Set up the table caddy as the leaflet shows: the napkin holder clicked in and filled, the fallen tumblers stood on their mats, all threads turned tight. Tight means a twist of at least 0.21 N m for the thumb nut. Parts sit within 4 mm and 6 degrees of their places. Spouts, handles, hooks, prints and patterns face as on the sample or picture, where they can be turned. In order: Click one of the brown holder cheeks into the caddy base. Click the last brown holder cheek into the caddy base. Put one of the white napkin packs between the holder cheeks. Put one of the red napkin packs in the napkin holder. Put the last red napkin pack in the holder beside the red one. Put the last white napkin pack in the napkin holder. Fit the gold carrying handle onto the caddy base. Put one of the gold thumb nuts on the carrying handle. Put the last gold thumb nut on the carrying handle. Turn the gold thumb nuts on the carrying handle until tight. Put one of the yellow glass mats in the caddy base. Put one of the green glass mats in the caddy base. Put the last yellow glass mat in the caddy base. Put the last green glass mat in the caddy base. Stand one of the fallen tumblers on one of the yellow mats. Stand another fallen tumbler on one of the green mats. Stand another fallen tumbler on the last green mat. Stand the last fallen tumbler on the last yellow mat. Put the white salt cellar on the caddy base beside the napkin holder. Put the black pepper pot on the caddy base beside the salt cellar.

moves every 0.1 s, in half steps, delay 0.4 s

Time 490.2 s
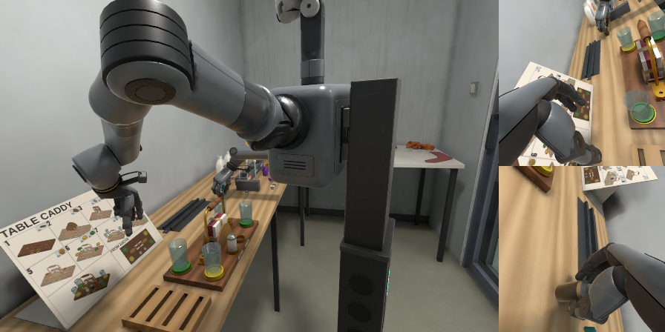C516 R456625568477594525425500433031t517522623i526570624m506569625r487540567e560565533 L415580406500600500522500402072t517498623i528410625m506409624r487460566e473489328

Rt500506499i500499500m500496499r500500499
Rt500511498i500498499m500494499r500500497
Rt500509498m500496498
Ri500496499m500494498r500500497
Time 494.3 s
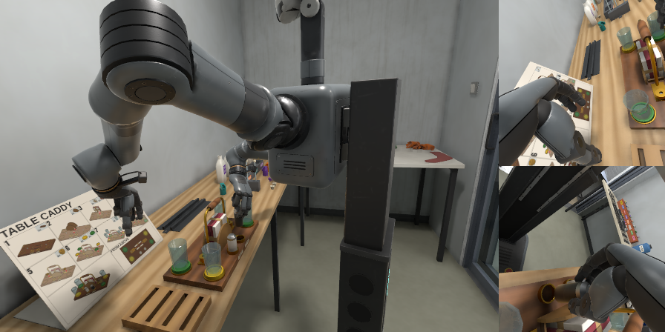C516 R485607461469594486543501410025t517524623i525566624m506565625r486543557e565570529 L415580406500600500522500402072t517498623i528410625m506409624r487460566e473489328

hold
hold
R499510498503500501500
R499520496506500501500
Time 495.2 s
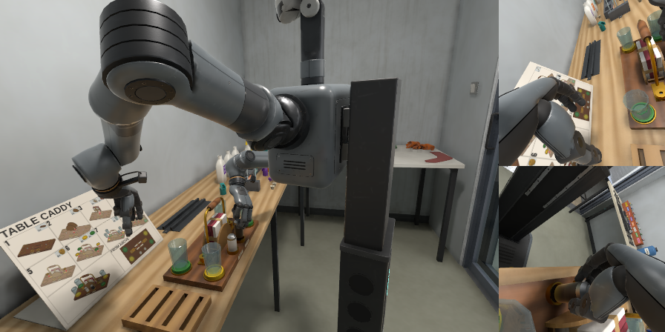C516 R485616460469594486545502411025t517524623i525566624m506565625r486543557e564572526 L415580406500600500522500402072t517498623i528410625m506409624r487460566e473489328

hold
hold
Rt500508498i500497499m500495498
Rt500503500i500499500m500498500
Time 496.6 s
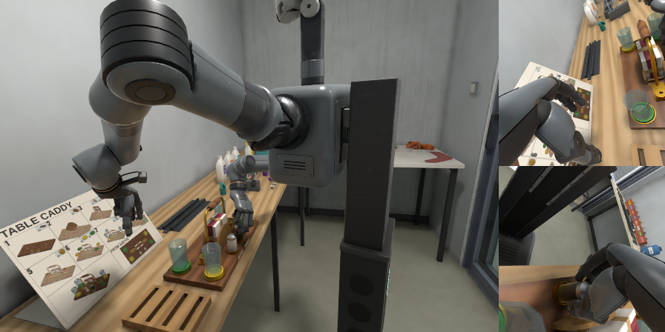C516 R485620460469594488545503411033t517520624i526570625m506569625r486542557e565573525 L415580406500600500522500402072t517498623i528410625m506409624r487460566e473490328

R500498500r500500502
R500482500
R500466500
R500456500
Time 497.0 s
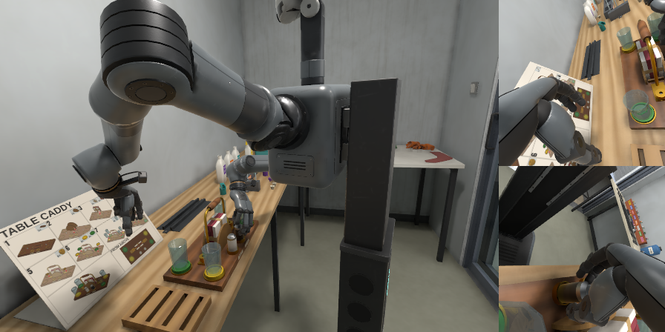C516 R485620460469594488545503411044t517516624i526576625m506577625r487540564e565573525 L415580406500600500522500402072t517498623i528410625m506409624r487460566e473490328

R501450497499498498500
R509442489499496491500
R518434480500494486500
R522436480
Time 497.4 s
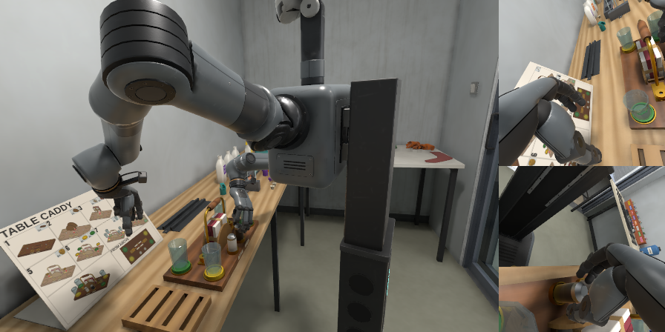C516 R485616460469594488545503411044t517516624i526576625m506577625r487540566e564573526 L415580406500600500522500402072t517498623i528410625m506409624r487460566e473490328

R526444482498500501500
R533454487498504508500
R534462493501506512500
R522478500
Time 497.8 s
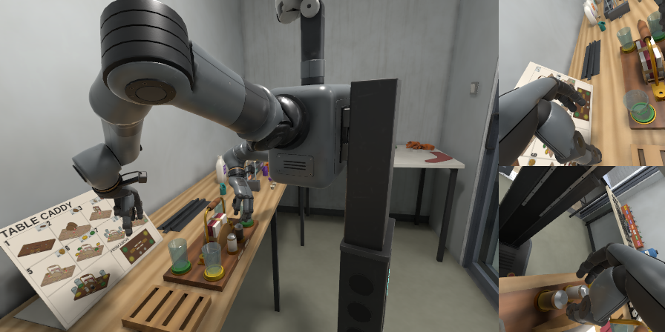C516 R487604457474596487547500412044t517516624i526576625m506577625r487540566e560571528 L415580406500600500522500402072t517498623i528410625m506409624r487460566e473490328

hold
hold
hold
hold
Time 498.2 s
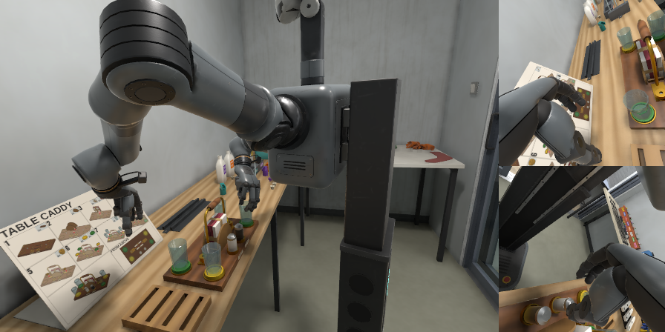C516 R493593455470594487545503411044t517516624i526576625m506577625r487540566e563569530 L415580406500600500522500402072t517498623i528410625m506409624r487460566e473490328

R502500499
R504494509e506502498
R504484527
R504474548
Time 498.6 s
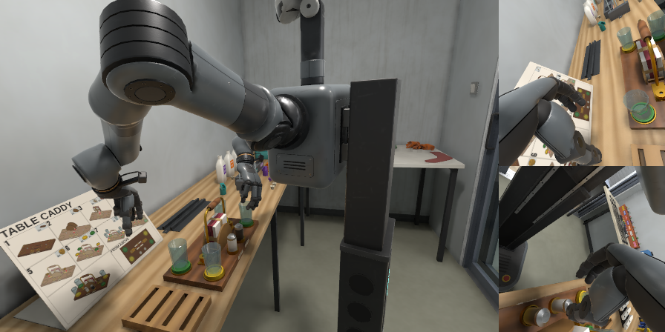C516 R494593455469594487545503411044t517516624i526577625m506577625r487540566e564569530 L415580406500600500522500402072t517498623i528410625m506409624r487460566e473490328

R505462564e530528470
R509456576e531528471
R510456578e524504496
R508456579e520470530
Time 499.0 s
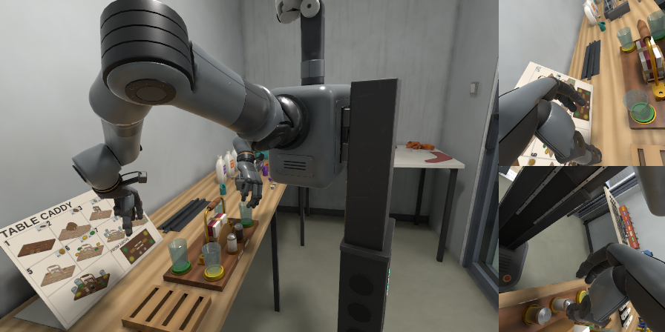C516 R494591457469594487545503411044t517516624i526577625m506577625r487540566e565569530 L415580406500600500522500402072t517498623i528410625m506409624r487460566e473490328

R508456579e513484515
R507454580e515462533
R507454578e519438550
R508454579e526422555
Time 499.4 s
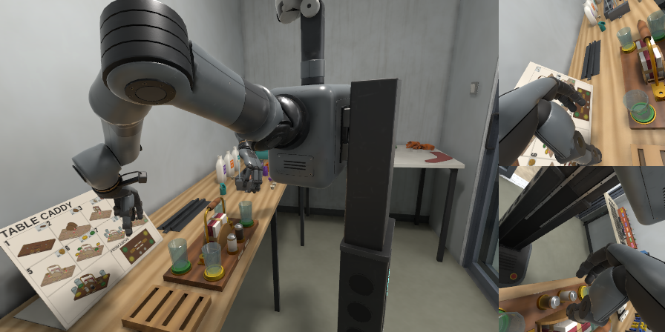C516 R496582472469594487545503411044t517516624i526577625m506577625r487540566e572571528 L415580406500600500522500402072t517498623i528410625m506409624r487460566e473490328

R509456576e526428545
R507460568e523438533
R506468554e519444524
R504480534e514456517
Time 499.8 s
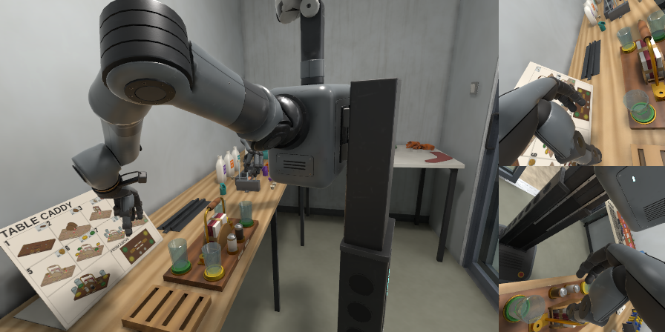C516 R498572489469594487545503411044t517516624i526577625m506577625r487540566e576562536 L415580406500600500522500402072t517498623i528410625m506409624r487460566e473489328

R500492514e507476510
hold
hold
hold
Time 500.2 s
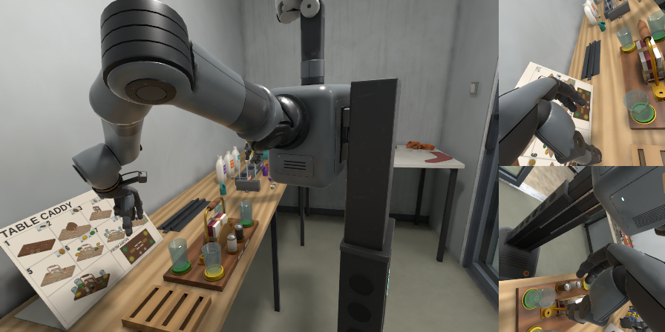C516 R500564503469594487545503411044t517516624i526577625m506577625r487540566e581548543 L415580406500600500522500402072t517498623i528410625m506409624r487460566e473489328

hold
hold
hold
hold
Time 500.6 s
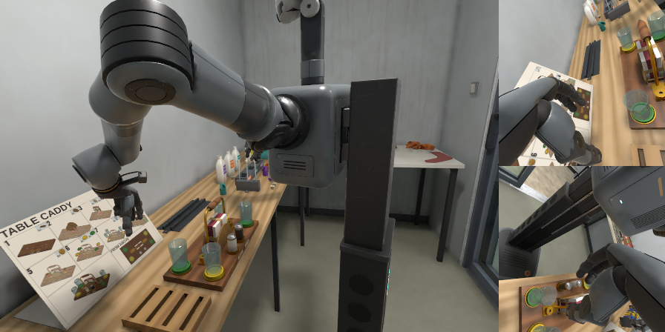C516 R500563505469594487545503411044t517516624i526577625m506577625r487540566e582545545 L415580406500600500522500402072t517498623i528410625m506409624r487460566e473490328

hold
hold
hold
hold
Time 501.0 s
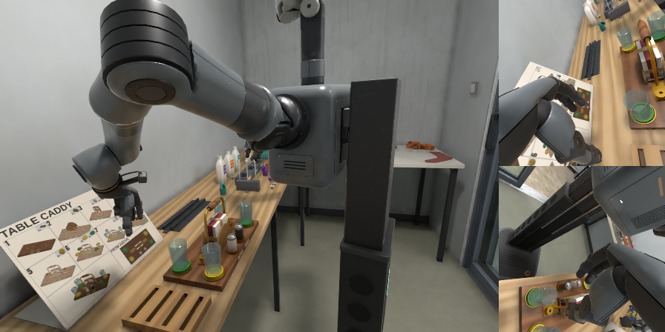C516 R500563505469594487545503411044t517516624i526577625m506577625r487540566e582545545 L415580406500600500522500402072t517498623i528410625m506409624r487460566e473489328

hold
hold
hold
hold
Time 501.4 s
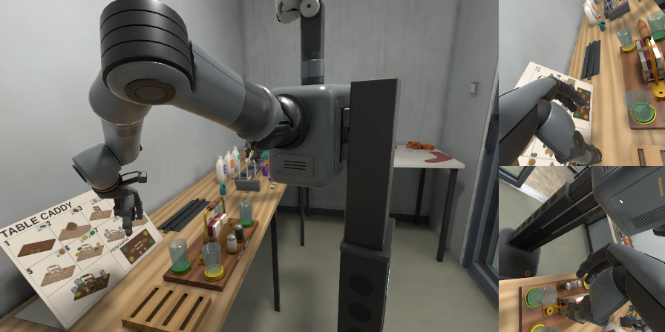C516 R500563505469594487545503411044t517516624i526577625m506577625r487540566e582545545 L415580406500600500522500402072t517498623i528410625m506409624r487460566e473489328

done
